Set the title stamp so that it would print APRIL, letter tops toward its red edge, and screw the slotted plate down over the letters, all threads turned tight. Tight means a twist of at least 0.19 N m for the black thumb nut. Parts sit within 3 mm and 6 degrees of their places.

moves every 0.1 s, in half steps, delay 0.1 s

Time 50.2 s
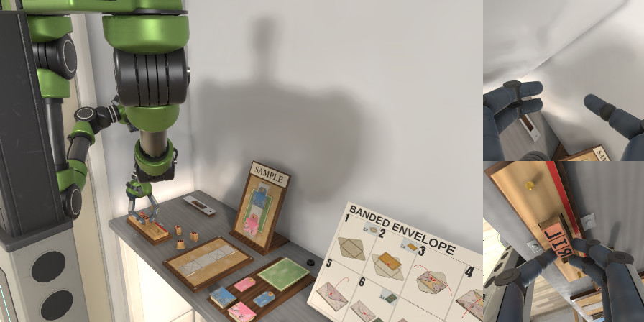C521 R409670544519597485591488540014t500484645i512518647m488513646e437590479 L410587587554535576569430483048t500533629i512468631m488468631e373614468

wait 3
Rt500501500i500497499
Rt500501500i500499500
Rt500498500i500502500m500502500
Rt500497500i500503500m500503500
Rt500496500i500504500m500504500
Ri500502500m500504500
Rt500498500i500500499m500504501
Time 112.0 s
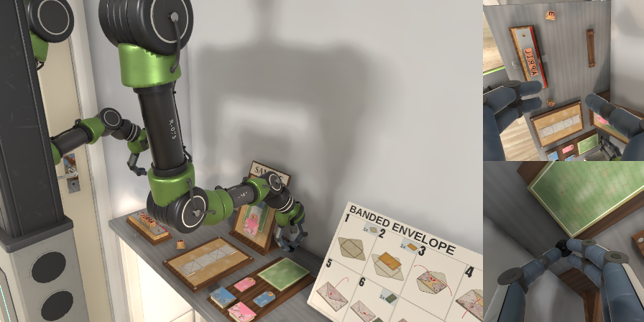C521 R527665500510598515403513481006t500488644i512513646m488511646e456593419 L421617549522594526590470533051t500534631i512467633m488467633e352585455

R344468541518440482500 L549408602512560520500
R344470541514440484500 L551414602514560520500
R344474541512440486500 L547426594514554518500
R342476541508440488500 L541438582512548514500
R342482541504440492500 L528456560510536510500
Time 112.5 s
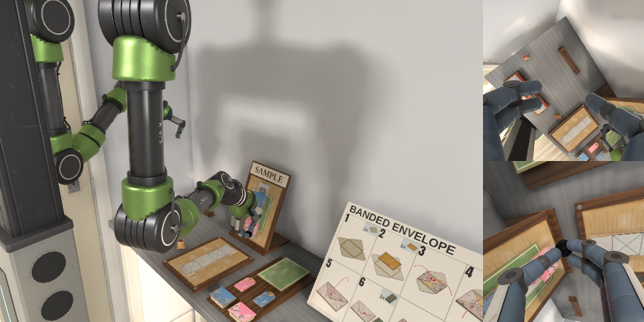C521 R494658509513595529423528443006t500488644i512513646m488511646e450592402 L432599571520594527598483489051t500534631i512467633m488467633e372593490

R340484541500440494500 L518470540506526506500
R340488543496440496500 L510484518
R340492543490438496500 L504492506502506502500
R342496545486438496500
R342500545480438494500
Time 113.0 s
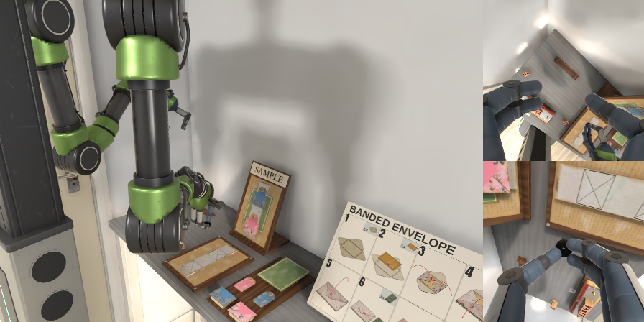C521 R459656519505596528457527414006t500488644i512513646m488511646e455593403 L435595576520594528596486477051t500534631i512467633m488467633e376593499

R340504545472438494500
R340508547468440494500
R350510545466442498500
R366512539468448500500
R402518527476462500500
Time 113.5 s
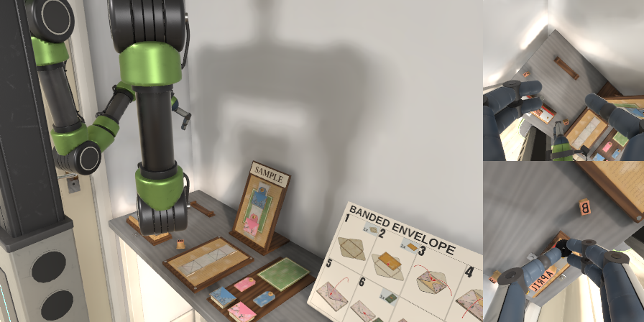C521 R427658528501600507499507400006t500488644i512513646m488511646e451593425 L435596576520594528596486477051t500534631i512467633m488467633e376593499

R440526514486478502500
R474526504494490502500
R492518500498496502500
hold
hold
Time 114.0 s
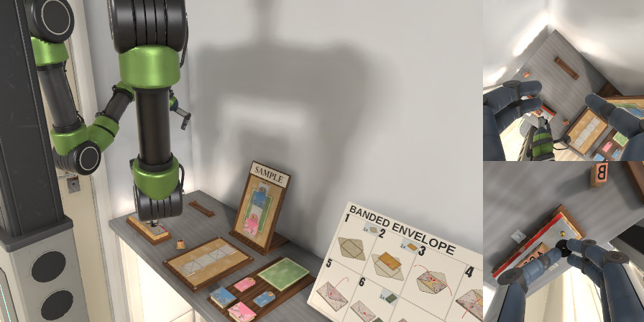C521 R419663530500600500509500400006t500488644i512513646m488511646e448592432 L435596576520594528596486477051t500534631i512467633m488467633e376593499

hold
R498500498
R500506498 L500504498
R500512498e500512502 L500510498e500512502
R500512498e500516502 L500512496e500516502
hold
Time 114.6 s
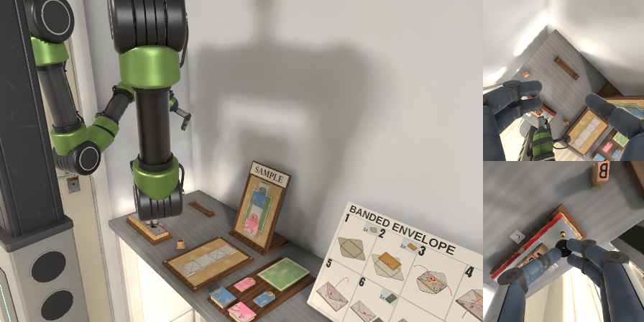C521 R419665530500600500509500400006t500488644i512513646m488511646e448593432 L435597576520594528596486477051t500534631i512467633m488467633e376594499

hold
hold
hold
R504500498
R508500498
R512500498
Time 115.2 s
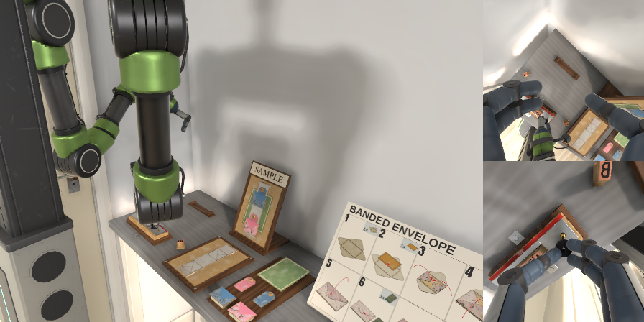C521 R420665530500600500509500400006t500488644i512513646m488511646e448594432 L435597576520594528596486477051t500534631i512467633m488467633e376595499

R514500498
R512502500
R510504500
R506506498
R504506498
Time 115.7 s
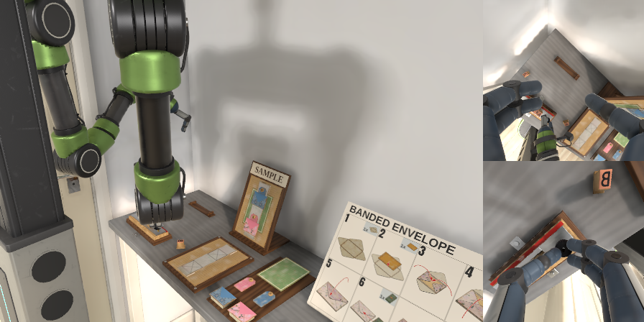C521 R422666531500600500509500400006t500488644i512513646m488511646e449594432 L435598576520594528596486477051t500534631i512467633m488467633e376595499

R502508496
R500510498
R500508498
hold
hold
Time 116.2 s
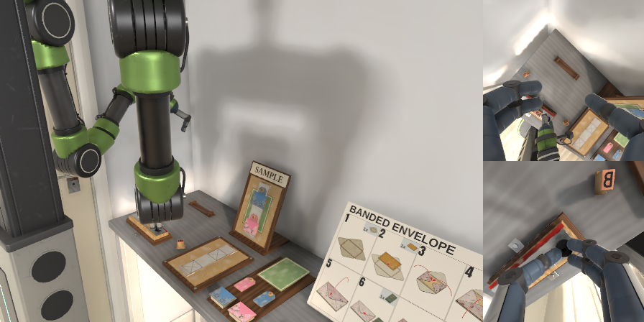C521 R422668531500600500509500400006t500489644i512513646m488512646e449594432 L435597576520594528596486477051t500534631i512467633m488467633e376595499

R500502498500512500500
R500502498500528500500t500511495i500489496m500490496
R500502496498558500500t500519490i500483493m500484493
R500502496498588500500t500521488i500481491m500482491
R500502496500610500500
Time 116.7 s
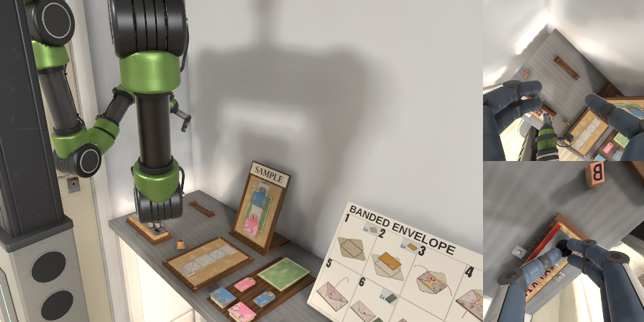C521 R422668531500600499479499402006t500489644i512513646m488512646e447593434 L435598576520594528596486477051t500534631i512467633m488467633e376595499

R500502496500622498500
R500502498500628498500
R500502498500630498500
R498500498500630498500
R498500498500628498500
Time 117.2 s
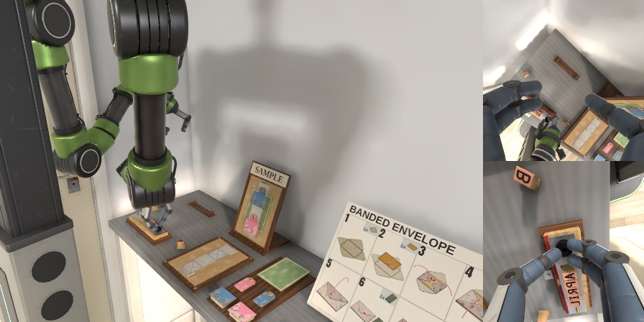C521 R422668531499600500409499459006t500489644i512513646m488512646e440589447 L435597576520594528596486477051t500534631i512467633m488467633e376595499

R498500498500628498500
R498500498500628498500
R498500498500628498500
R498500498498628500500
R498500498498628500500
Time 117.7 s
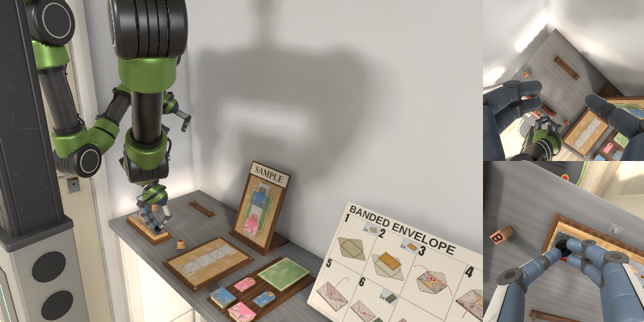C521 R422668530500600501415500552006t500488644i512513646m488511646e435580464 L435597576520594528596486477051t500534631i512467633m488467633e376595499

R498500498500628500500
R498500498500630500500
R498500498500630502500
R498500498500628502500
R498500500502628502500
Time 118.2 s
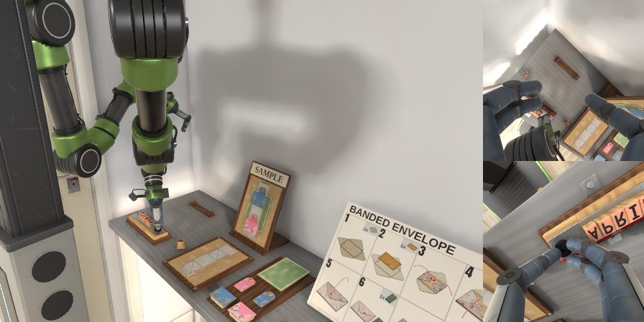C521 R423668530501600500495500600006t500488644i512512646m488511646e440576472 L435598576520594528596486477051t500534631i512467633m488467633e376595499

R498500500502628502500
R498500500502630502500
R498500500500628502500
R498500500500628500500
R498500500502628500500
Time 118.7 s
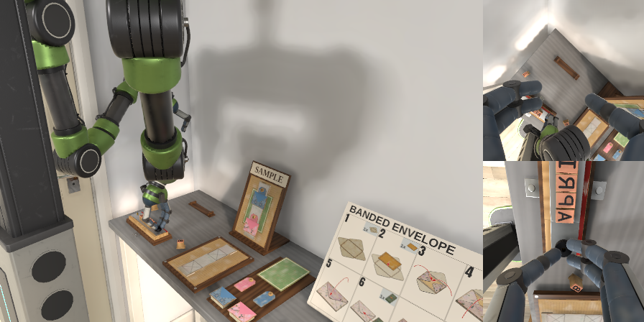C521 R423668530501600499580500561006t500488644i512513646m488511646e447584460 L435597576520594528596486477051t500534631i512467633m488467633e376595499

R498500500502630500500
R498500500502630500500
R498500500502630500500
R498500500502628500500
R500500500504628500500
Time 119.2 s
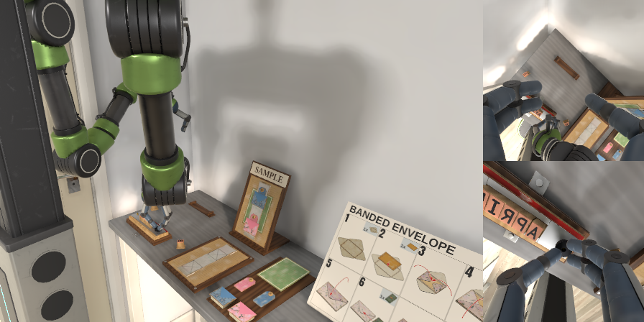C521 R422668530501600498595499468006t500489644i512513646m488511646e450592442 L435597576520594528596486477051t500534631i512467633m488467633e376595499

R500500500504622500500
R500500498504616500500
R500498500504592500500t500520489i500483492m500484492
R500496500502554500500t500510495i500491496m500492496
R500496498502504500500t500498501i500501500m500503500
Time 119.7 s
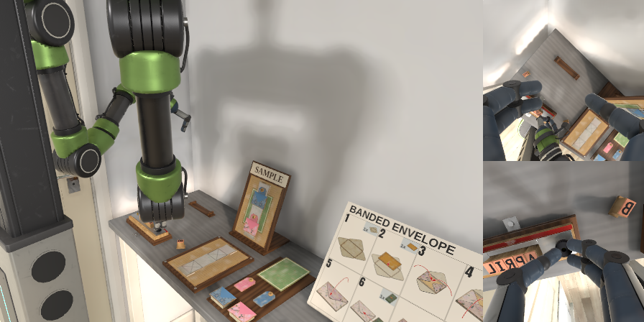C521 R422668530500600499546499411006t500489644i512513646m488511646e450594433 L435598576520594528596486477051t500534631i512467633m488467633e376595499

R500496498500452500500t500492502i500506501m500507501
R500496498500414500500t500491502m500508501
R500498498500388500500m500506501
R498498498500376502500t500497500i500502500m500502500
R498498500500368504500
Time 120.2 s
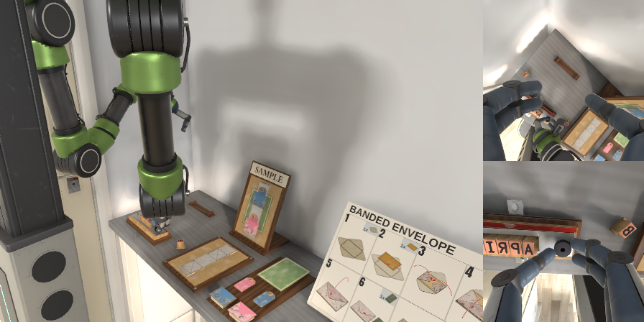C521 R423668530502600499588498453021t500480645i512518647m488519647e450593439 L435597576520594528596486477051t500534631i512467633m488467633e376595499

R498496500500366504500
R498498500500366502500
R500496500498368502500
R500498498498368500500
R500496496498366500500
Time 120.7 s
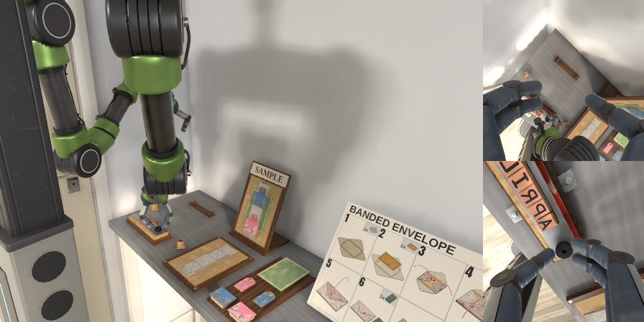C521 R422668531500600501587499550021t500480645i512518647m488518646e448586457 L435598576520594528596486477051t500534631i512467633m488467633e376595499

R500498496498366500500
R500496496498366500500
R500496496498368498500
R500498496498368498500
R500498496498368498500
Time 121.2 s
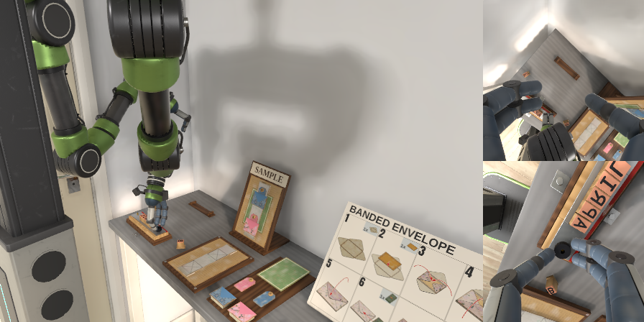C521 R422668531499600501504499600021t500480645i512518647m488518646e441577470 L435598576520594528596486477051t500534631i512467633m488467633e376595499

R502498496498366498500
R500496496500366498500
R500498496500366498500
R500498496502368498500
R502500496502368498500
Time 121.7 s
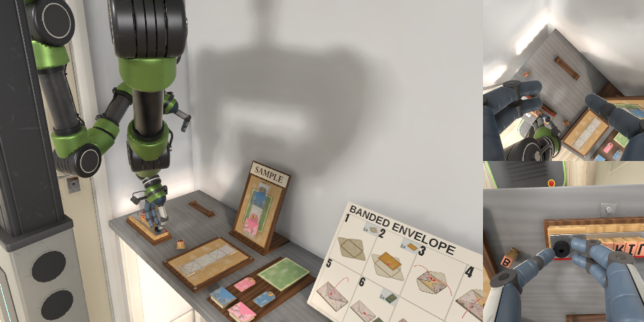C521 R422667531499600500417499556021t500480645i512518647m488518646e436579465 L435598576520594528596486477051t500534631i512467633m488467633e376595499

R502500496502368498500
R500498496502366498500
R500498496502366498500
R500498496502366500500t500502500i500498500m500498500
R502500496502368500500t500504499i500496499m500497499
